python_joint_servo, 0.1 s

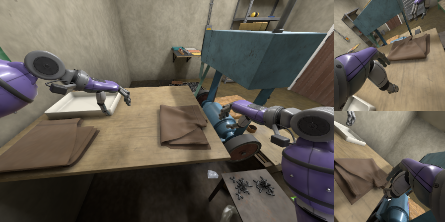R joints 50 26 14 128 -129 85 170, 524 -231 127, 38 18 -91, 81 40 42, 24, tips 15 27 124, 21 66 125, 4 66 125, -13 67 122. L joints 116 62 -72 100 101 -59 -16, 564 196 165, 9 -11 -99, -62 77 -14, 70, tips 15 -4 125, 21 -89 125, 4 -89 125, -13 -90 122. Torso joints 328. Base. Head 0 37. Camera 200 0 422, 80 0 -60, 0 -100 0
right.servo_j([0.870, 0.447, 0.246, 2.226, -2.249, 1.489, 2.971])
right.gripper.move(0.024)
right.move_thumb(0.015, 0.027, 0.124)
right.move_index(0.021, 0.066, 0.125)
right.move_middle(0.004, 0.066, 0.125)
right.move_ring(-0.013, 0.067, 0.122)
left.servo_j([2.027, 1.087, -1.253, 1.752, 1.754, -1.022, -0.274])
left.gripper.move(0.070)
left.move_thumb(0.015, -0.004, 0.125)
left.move_index(0.021, -0.089, 0.125)
left.move_middle(0.004, -0.089, 0.125)
left.move_ring(-0.013, -0.090, 0.122)
torso.move(0.328)
base.move(0.000, 0.000, 0.000)
head.move(0.001, 0.649)

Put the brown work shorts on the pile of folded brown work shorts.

right.servo_j([0.870, 0.447, 0.247, 2.226, -2.247, 1.488, 2.971])
right.gripper.move(0.025)
right.move_middle(0.004, 0.067, 0.126)
left.servo_j([2.000, 0.945, -1.242, 1.641, 1.783, -1.031, -0.390])
